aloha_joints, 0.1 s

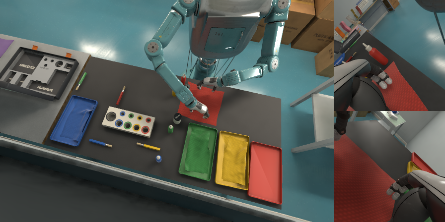R joints 76 40 -83 79 98 -49 -41, 554 -158 38, 0 0 -100, 35 94 0, 66, tips 15 6 124, 21 87 125, 3 88 126. L joints 56 5 -63 88 71 -78 -44, 387 -89 43, 0 1 -100, 35 94 1, 66, tips 15 -6 125, 21 -87 125, 4 -87 125. Torso joints 282. Base. Camera 941 -364 1003, -38 2 -92, 1 100 2
[0.978, 0.092, -1.093, 1.529, 1.233, -1.369, -0.769, 0.69, 0.015, -0.006, 0.125, 0.021, -0.087, 0.125, 0.004, -0.087, 0.125, 1.329, 0.702, -1.446, 1.387, 1.712, -0.858, -0.708, 0.69, 0.015, 0.006, 0.124, 0.021, 0.087, 0.125, 0.003, 0.088, 0.126, 0.282, 0.000, 0.000, 0.000]

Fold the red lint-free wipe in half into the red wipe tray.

[0.953, 0.084, -1.108, 1.494, 1.214, -1.334, -0.800, 0.69, 0.015, -0.006, 0.125, 0.021, -0.087, 0.125, 0.004, -0.088, 0.125, 1.300, 0.688, -1.444, 1.360, 1.707, -0.837, -0.732, 0.69, 0.015, 0.006, 0.124, 0.021, 0.088, 0.125, 0.004, 0.088, 0.125, 0.282, 0.000, 0.000, 0.000]
